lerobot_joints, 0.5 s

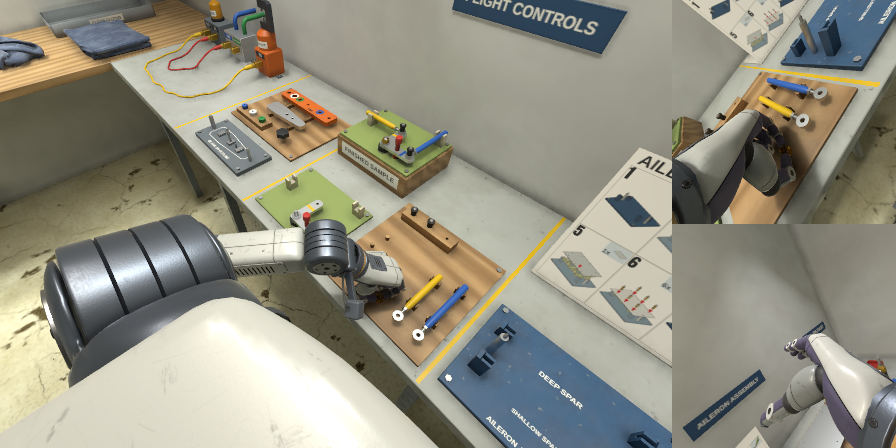R joints 32 53 23 137 28 -89 92, 478 -427 529, 94 20 -26, 29 -89 36, 96, tips 15 -12 123, 21 106 124, 4 106 125, -13 107 122, -28 104 102. L joints -17 50 -13 133 32 -60 14, 367 230 2, 0 0 -100, -89 45 0, 5, tips 18 -32 107, 18 -59 109, 6 -44 66, -10 -40 59, -21 -40 53. Torso joints 766. Base. Head 49 50. Camera 100 58 605, 42 49 -77, 76 -65 0
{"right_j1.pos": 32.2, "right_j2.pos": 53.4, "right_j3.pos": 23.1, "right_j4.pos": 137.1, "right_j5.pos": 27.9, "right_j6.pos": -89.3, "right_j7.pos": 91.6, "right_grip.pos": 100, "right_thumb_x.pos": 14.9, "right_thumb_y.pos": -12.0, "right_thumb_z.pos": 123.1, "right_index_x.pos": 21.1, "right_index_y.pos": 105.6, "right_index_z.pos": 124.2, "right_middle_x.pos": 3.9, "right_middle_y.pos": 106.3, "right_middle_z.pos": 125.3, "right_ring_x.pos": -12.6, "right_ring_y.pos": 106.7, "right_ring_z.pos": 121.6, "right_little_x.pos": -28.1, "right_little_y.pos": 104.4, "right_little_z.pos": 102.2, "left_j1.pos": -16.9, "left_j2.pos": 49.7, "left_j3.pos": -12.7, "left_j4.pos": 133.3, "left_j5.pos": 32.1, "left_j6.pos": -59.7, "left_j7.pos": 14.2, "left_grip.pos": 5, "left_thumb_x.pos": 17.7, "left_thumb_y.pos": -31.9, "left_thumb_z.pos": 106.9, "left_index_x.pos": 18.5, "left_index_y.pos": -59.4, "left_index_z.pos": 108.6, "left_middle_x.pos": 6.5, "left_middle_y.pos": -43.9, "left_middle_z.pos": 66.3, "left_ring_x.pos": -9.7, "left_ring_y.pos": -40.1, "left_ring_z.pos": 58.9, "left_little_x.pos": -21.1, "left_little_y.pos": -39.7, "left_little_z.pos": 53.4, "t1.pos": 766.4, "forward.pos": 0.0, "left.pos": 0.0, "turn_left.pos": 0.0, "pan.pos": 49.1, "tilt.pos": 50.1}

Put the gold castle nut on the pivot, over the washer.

{"right_j1.pos": 32.4, "right_j2.pos": 53.5, "right_j3.pos": 23.1, "right_j4.pos": 137.2, "right_j5.pos": 27.9, "right_j6.pos": -89.4, "right_j7.pos": 91.7, "right_grip.pos": 100, "right_thumb_x.pos": 14.9, "right_thumb_y.pos": -12.0, "right_thumb_z.pos": 123.1, "right_index_x.pos": 21.1, "right_index_y.pos": 105.6, "right_index_z.pos": 124.2, "right_middle_x.pos": 3.9, "right_middle_y.pos": 106.3, "right_middle_z.pos": 125.3, "right_ring_x.pos": -12.6, "right_ring_y.pos": 106.7, "right_ring_z.pos": 121.6, "right_little_x.pos": -28.1, "right_little_y.pos": 104.4, "right_little_z.pos": 102.2, "left_j1.pos": -23.5, "left_j2.pos": 62.0, "left_j3.pos": 4.6, "left_j4.pos": 138.5, "left_j5.pos": 49.4, "left_j6.pos": -59.4, "left_j7.pos": 13.2, "left_grip.pos": 0, "left_thumb_x.pos": 17.8, "left_thumb_y.pos": -37.7, "left_thumb_z.pos": 104.4, "left_index_x.pos": 19.7, "left_index_y.pos": -51.8, "left_index_z.pos": 104.8, "left_middle_x.pos": 6.5, "left_middle_y.pos": -44.9, "left_middle_z.pos": 62.6, "left_ring_x.pos": -10.6, "left_ring_y.pos": -41.8, "left_ring_z.pos": 56.4, "left_little_x.pos": -21.2, "left_little_y.pos": -40.8, "left_little_z.pos": 51.4, "t1.pos": 766.1, "forward.pos": 0.0, "left.pos": 0.0, "turn_left.pos": 0.0, "pan.pos": 49.0, "tilt.pos": 50.1}
